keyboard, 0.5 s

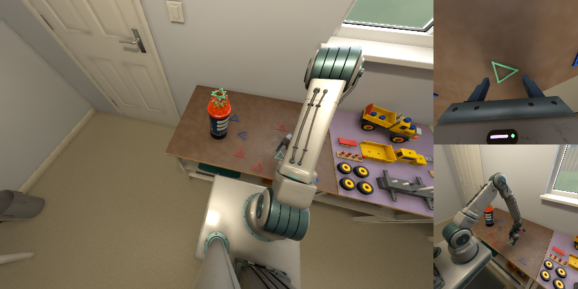R 386 753 353, -16 98 -14, 67 0 -75, 73. Base. Camera 1538, 0 87 49, 100 0 0

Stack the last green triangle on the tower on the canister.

> f28 s3 q4
